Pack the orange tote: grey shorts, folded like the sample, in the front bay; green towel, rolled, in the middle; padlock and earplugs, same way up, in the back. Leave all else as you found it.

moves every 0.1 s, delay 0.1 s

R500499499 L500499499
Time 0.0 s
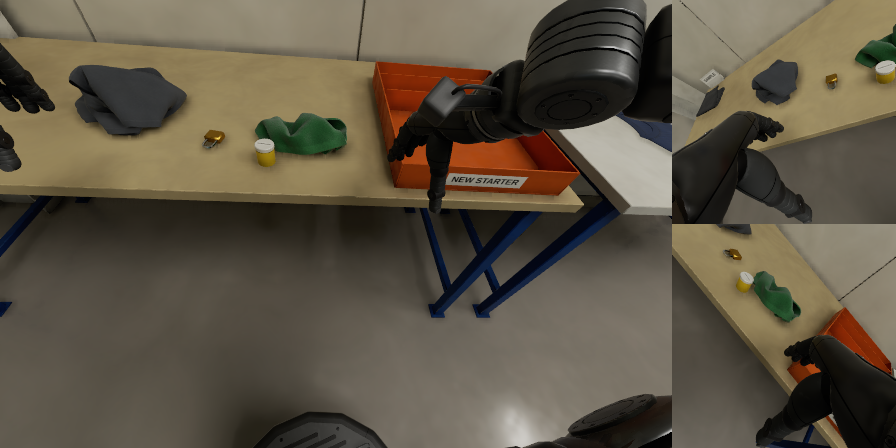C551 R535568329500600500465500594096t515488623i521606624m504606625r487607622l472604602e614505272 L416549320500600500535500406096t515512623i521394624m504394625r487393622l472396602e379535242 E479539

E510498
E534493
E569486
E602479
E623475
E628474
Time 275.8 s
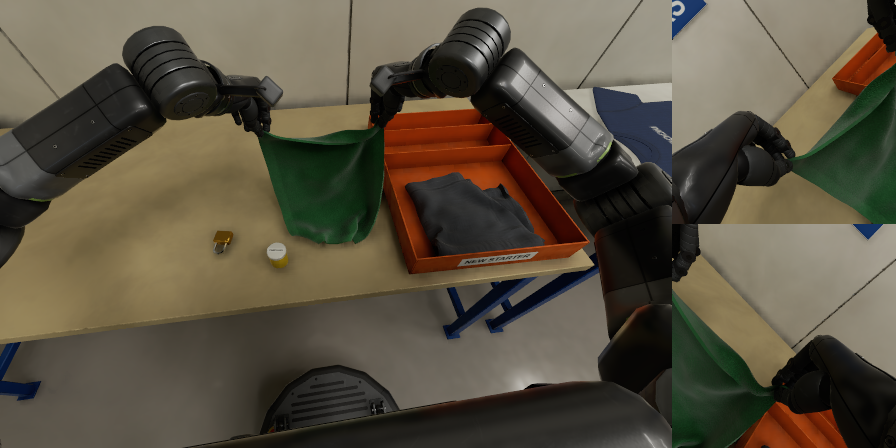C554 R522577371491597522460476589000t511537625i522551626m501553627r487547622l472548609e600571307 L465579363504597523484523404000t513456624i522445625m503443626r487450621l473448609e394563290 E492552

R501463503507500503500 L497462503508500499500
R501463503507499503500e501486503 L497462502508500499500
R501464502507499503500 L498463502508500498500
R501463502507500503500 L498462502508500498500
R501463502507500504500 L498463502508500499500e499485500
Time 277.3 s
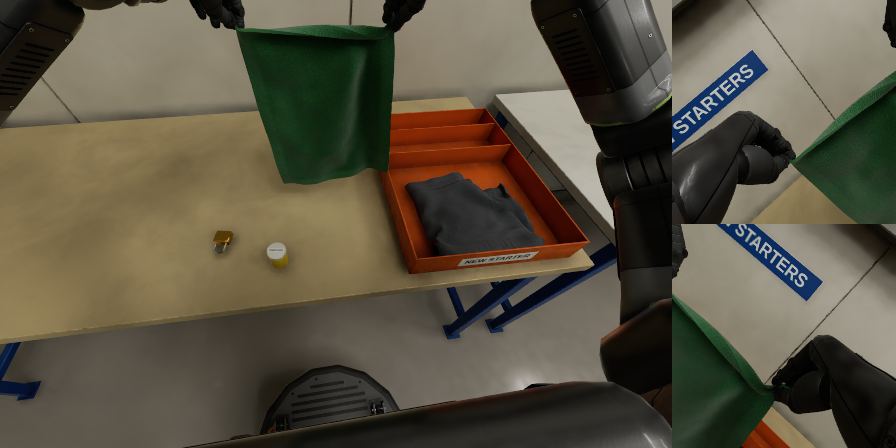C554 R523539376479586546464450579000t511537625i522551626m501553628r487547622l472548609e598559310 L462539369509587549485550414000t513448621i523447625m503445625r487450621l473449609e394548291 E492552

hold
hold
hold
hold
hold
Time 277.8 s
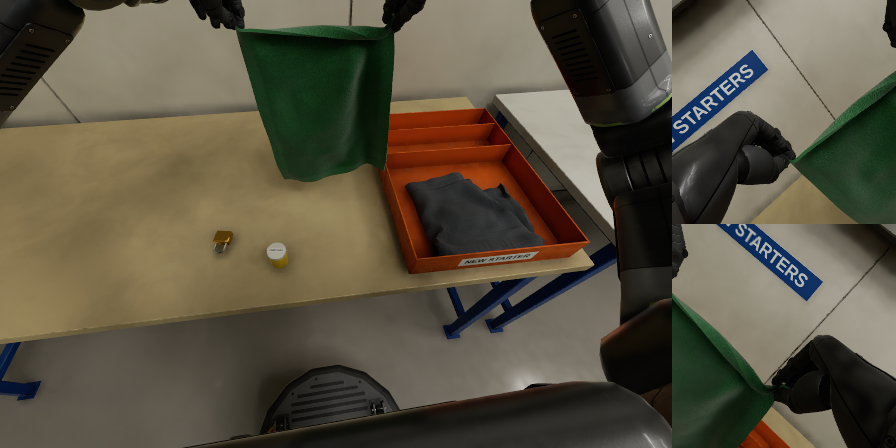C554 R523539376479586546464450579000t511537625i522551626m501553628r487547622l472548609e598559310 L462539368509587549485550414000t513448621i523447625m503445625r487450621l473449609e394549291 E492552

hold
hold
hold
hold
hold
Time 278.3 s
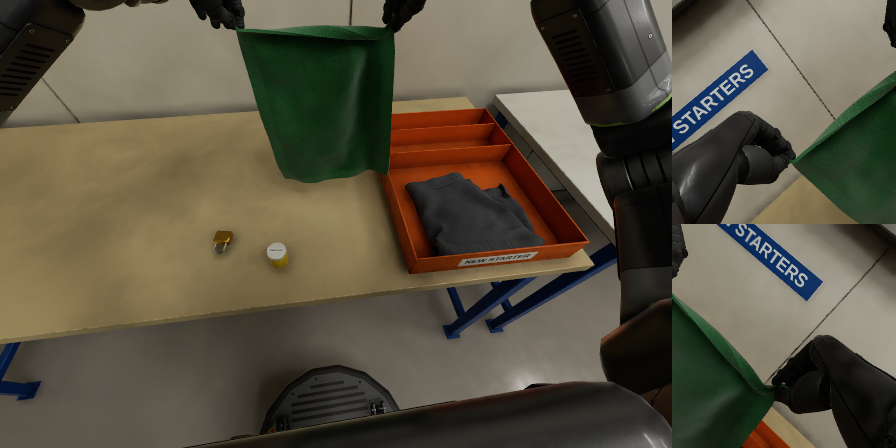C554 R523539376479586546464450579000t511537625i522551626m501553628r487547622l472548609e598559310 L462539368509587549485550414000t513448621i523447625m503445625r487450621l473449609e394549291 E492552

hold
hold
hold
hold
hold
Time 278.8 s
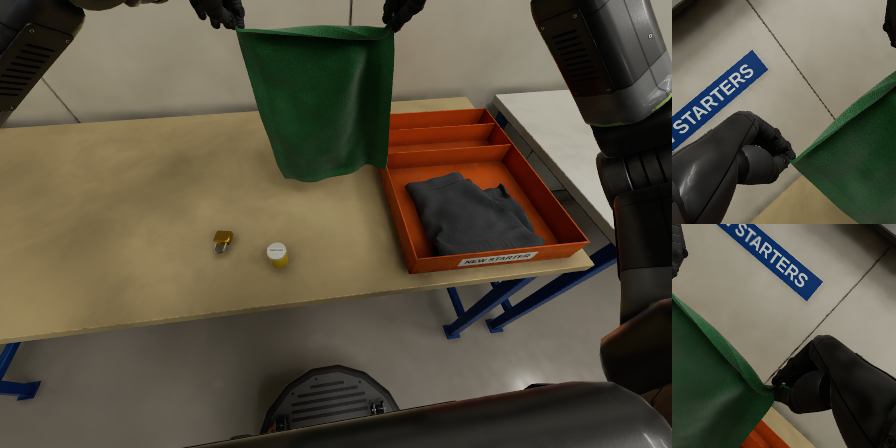C554 R523539376479586546464450579000t511537625i522551626m501553628r487547622l472548609e598559310 L462539369509587549485550414000t513448621i523447625m503445625r487450621l473449609e394549291 E492552

hold
hold
hold
hold
hold
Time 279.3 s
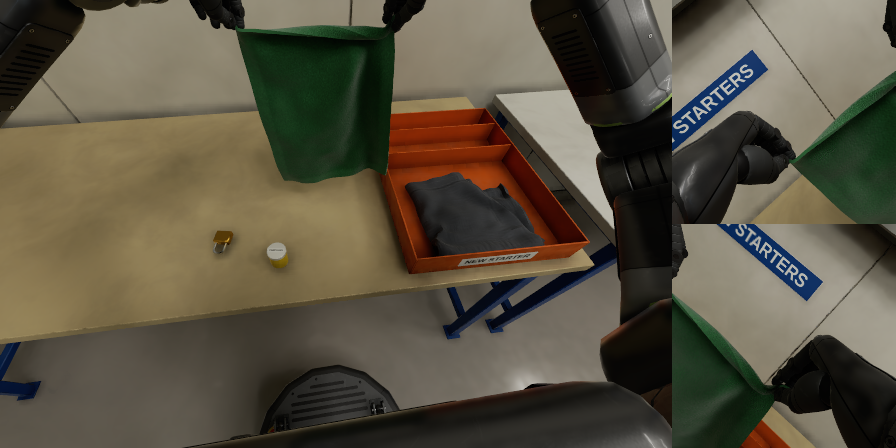C554 R523539376479586546464450579000t511537625i522551626m501553628r487547622l472548609e598559310 L462539369509587549485550414000t513448621i523447625m503445625r487450621l473449609e394549291 E492552

hold
hold
hold
hold
hold
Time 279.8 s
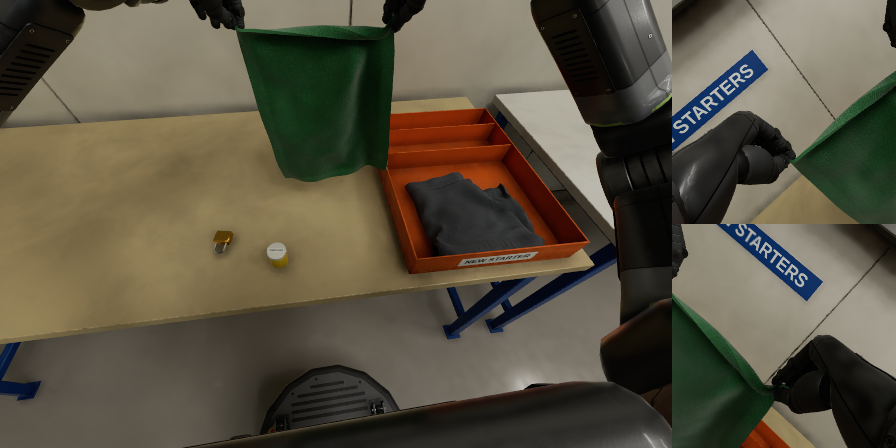C554 R523539376479586546464450579000t511537625i522551626m501553628r487547622l472548609e598559310 L462539368509587549485550414000t513448621i523447625m503445625r487450621l473449609e394549291 E492552

hold
hold
hold
hold
hold
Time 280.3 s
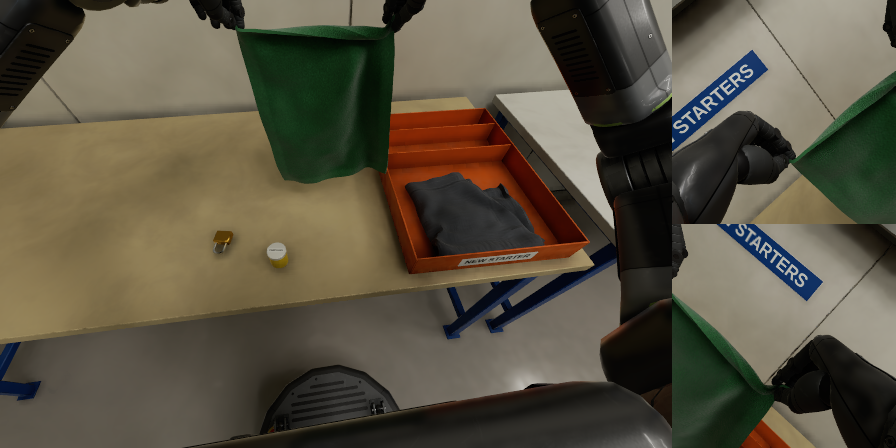C554 R523539376479586546464450579000t511537625i522551626m501553628r487547622l472548609e598559310 L462539368509587549485550414000t513448621i523447625m503445625r487450621l473449609e394549291 E492552

hold
hold
hold
hold
hold
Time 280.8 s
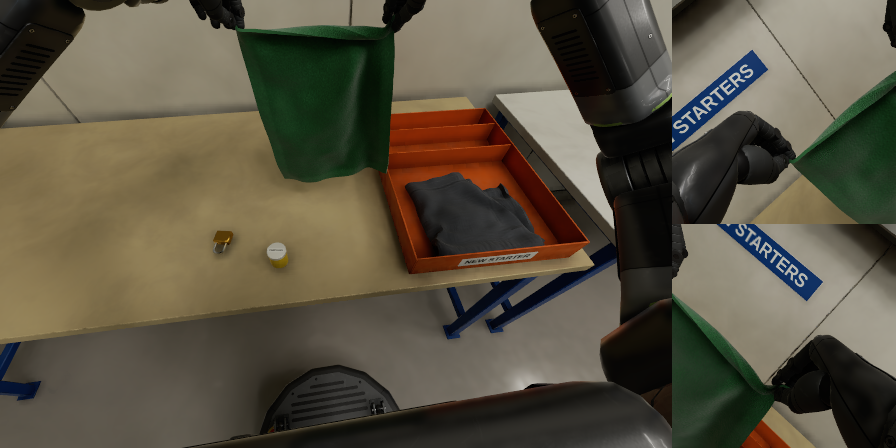C554 R523539376479586546464450579000t511537625i522551626m501553628r487547622l472548609e598559310 L462539368509587549485550414000t513448621i523447625m503445625r487450621l473449609e394549291 E492552

hold
hold
hold
hold
B500501500
B501506500
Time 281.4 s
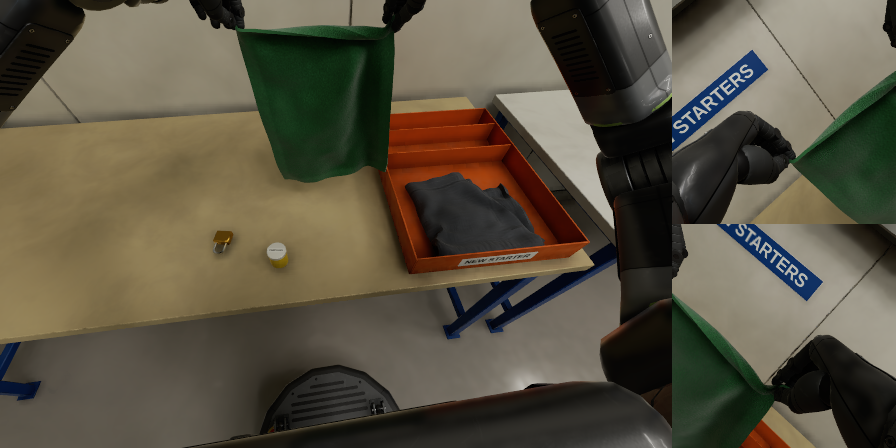C554 R523539376479586546464450579000t511537625i522551626m501553628r487547622l472548609e598559310 L462539368509587549485550414000t513448621i523447625m503445625r487450621l473449609e394549291 E492552

B501514500
B502522500
B502529500
B503537500
B504544500
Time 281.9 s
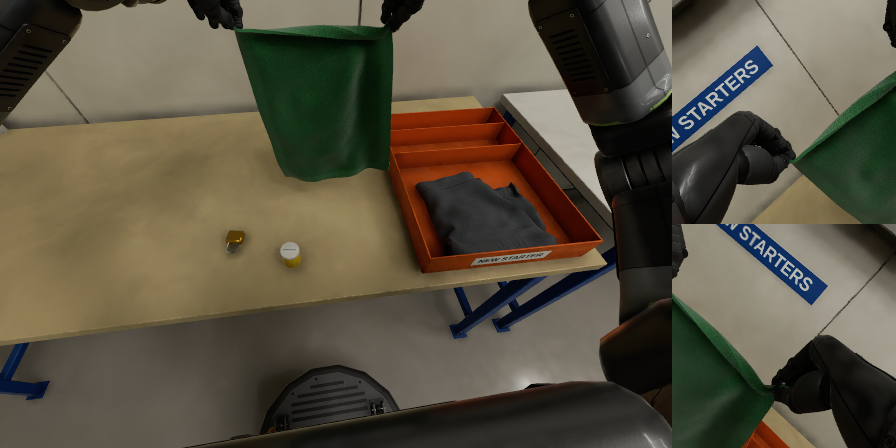C554 R522539376479586546464450579000t511537625i522551626m501553628r487547622l472548609e599558311 L462539368508587549485550414000t513448621i523447625m503445625r487450621l473449609e394549291 E492552

B505549500
R499499499 B505554500
B505559500
B505563500
B505566500
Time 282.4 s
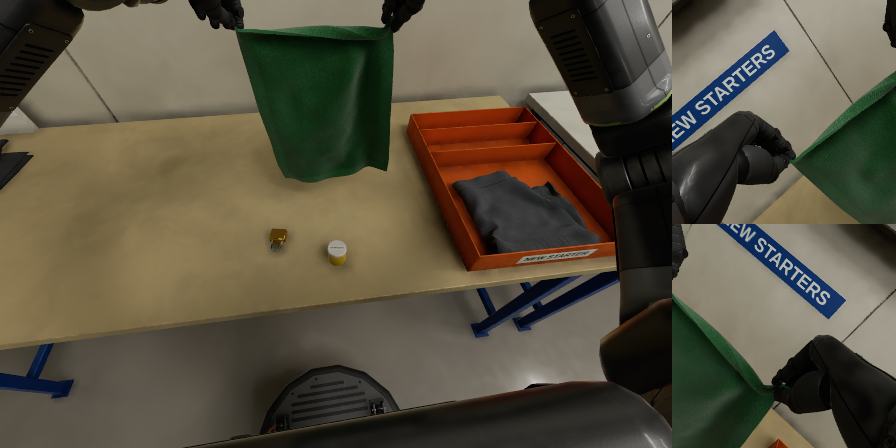C554 R522539376479586546464450579000t511537625i522551626m501553628r487547622l472548609e601559311 L462539368508587549485550414000t513448621i523447625m503445625r487450621l473449609e396549291 E492552

B506569500
B506570500
B506571500
B506569500
B506569500
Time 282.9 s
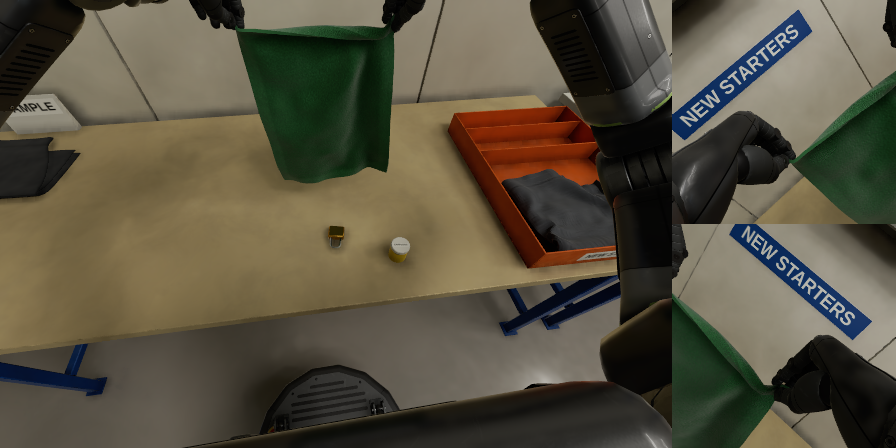C554 R523539376479586546464450579000t511537625i522551626m501553628r487547622l472548609e602559311 L462539369509587549486550414000t513448621i523447625m503445625r487450621l473449609e398549291 E492552

B506567499
B506563499
B505559500
B504555500
B504551500
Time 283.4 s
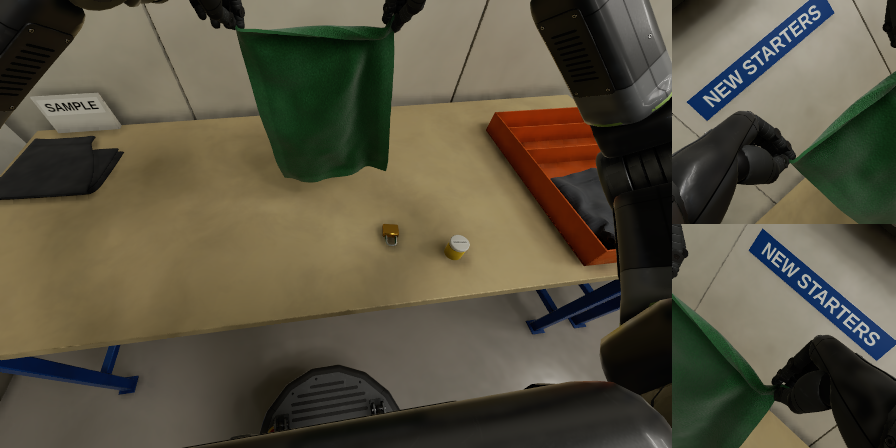C554 R523539376480586546464450579000t511537625i522551626m501553628r487547622l472548609e602559310 L462539368509587549486550414000t513448621i523447625m503445625r487450621l473449609e397549291 E492552

B504545500
B503538500
B503531500
B502523500
B502516500
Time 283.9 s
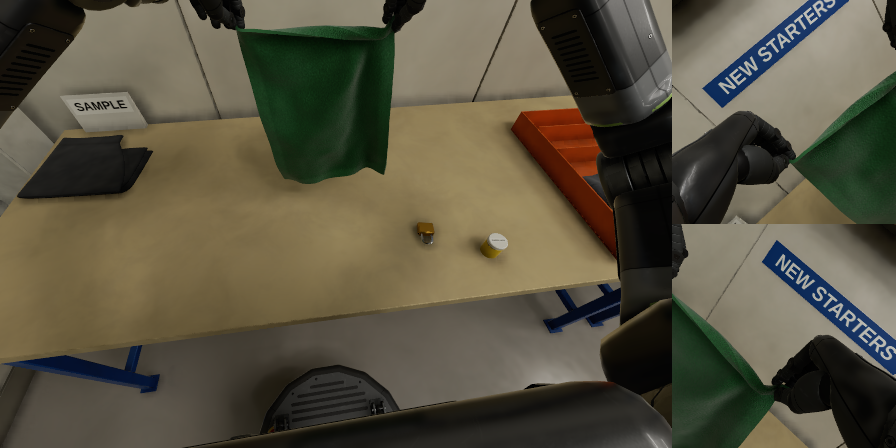C554 R523539376480586546464450579000t511537625i522551626m501553628r487547622l472548609e601559310 L463539369509587549486550414000t513448621i523447625m503445625r487450621l473449609e396549291 E492552

B501508500
hold
hold
hold
hold
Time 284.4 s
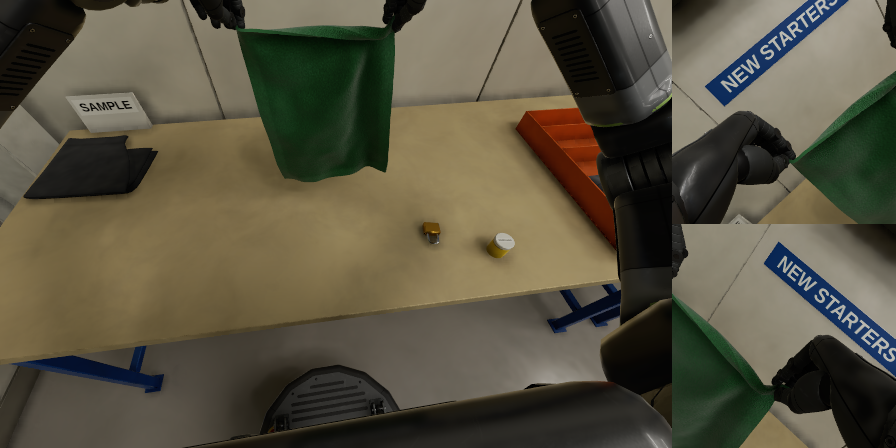C554 R523539376479586546464450579000t511537625i522551626m501553628r487547622l472548609e598559310 L462539368509587549485550414000t513448621i523447625m503445625r487450621l473449609e393548291 E492552

hold
hold
hold
hold
hold
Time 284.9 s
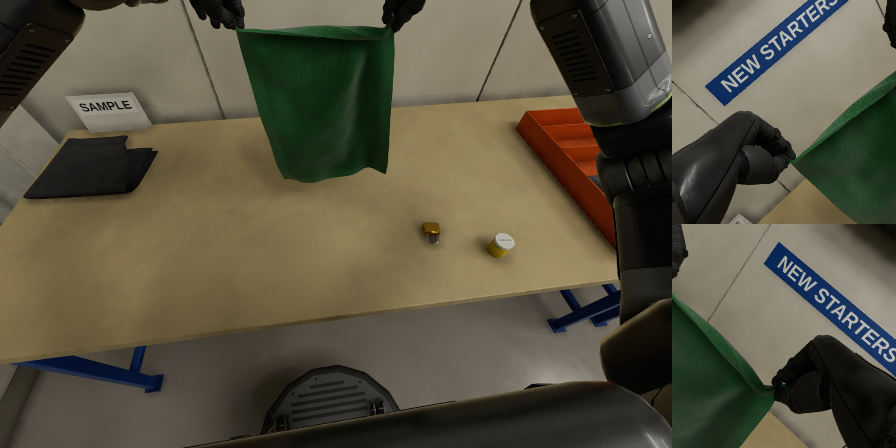C554 R523539376479586546464450579000t511537625i522551626m501553628r487547622l472548609e598559310 L462539369509587549485550414000t513448621i523447625m503445625r487450621l473449609e394549291 E492552

hold
hold
hold
hold
R498499491499500499500 L498499491499500500500
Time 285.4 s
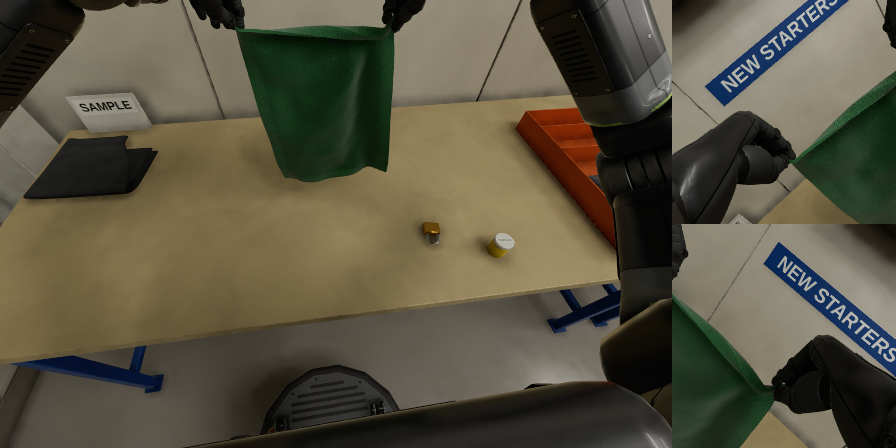C554 R523539376479586546464450579000t511537625i522551626m501553628r487547622l472548609e598559310 L462539369509587549485550414000t513448621i523447625m503445625r487450621l473449609e394549291 E492552

R495499483498500499500 L496499483498500500500
R492500472496500498500 L493500472496500501500
R490502464495500498500 L492502465494500501500
R489504458493500497500 L492505458493500501500
R490507455492500497500 L493507455492500502500
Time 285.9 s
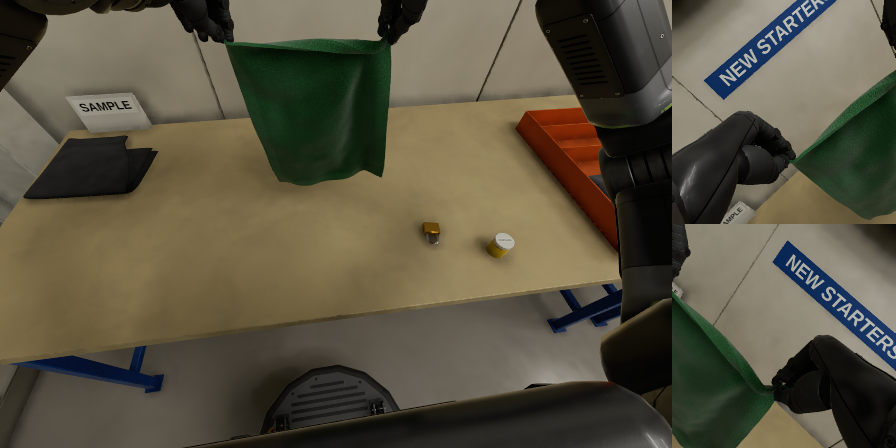C554 R519540364482589541463455581000t511537625i522551626m501553628r487547622l472548609e598557311 L460540357508590543485544411000t513448621i523447625m503445625r487450621l473449609e390548288 E492552

R492509455492500496500 L494509455492500502500
R494512455492500496500 L496511455492500502500e488494487
R496514455492499496500 L498513455491500501500
R498515458492499497500e504490498 L499515458491500501500
R499523472494500497500e511492494 L499523472493500501500t506477486
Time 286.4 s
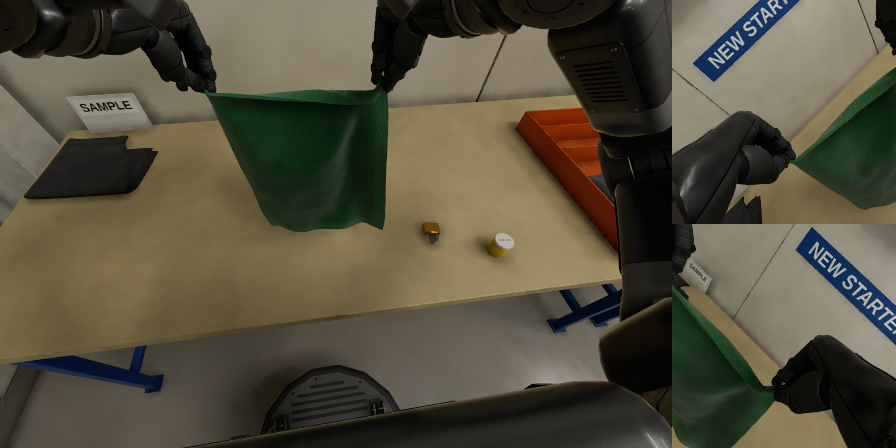C554 R516547342487595528460469586000t511537625i522551626m501553627r487547622l472548609e596555312 L457547334505595531484531406000t513447621i523447625m503445625r487450621l473449609e383546282 E492552

R499531491496500498500 L499531491496500501500
R498535511 L497536511
R496536525500500500500 L496536525500500500500
R496534533502500501500 L495534533502500500500
R496532534503500502500e502528494 L495532534503500500500
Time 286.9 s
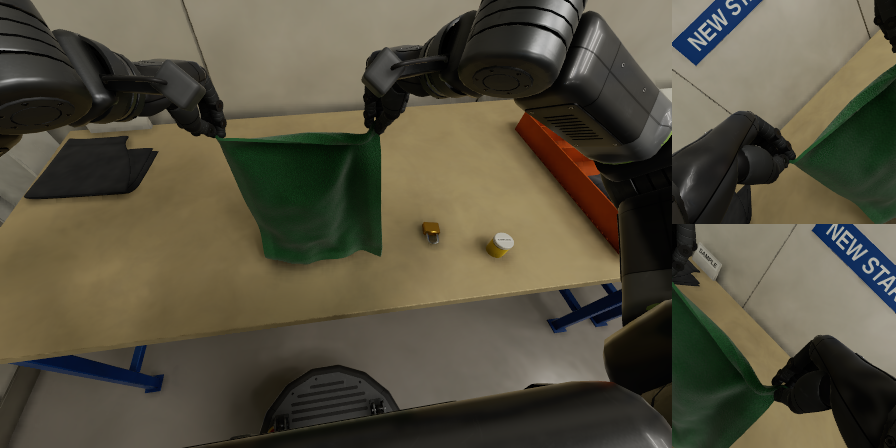C554 R515563343489596524460473588000t511537625i522551626m501553627r487547622l472548609e600559310 L456563336504596526484527405000t513447621i523447625m503445625r487450621l473449609e380554279 E492552

R496532533504500502500e500528494 L495532533504500499500
R496533532504500502500 L496532532504500499500
R496533532504500501500 L495533532504500499500
R496532533504500501500 L495533533504500500500
R496533533503500502500 L495533532504500500500
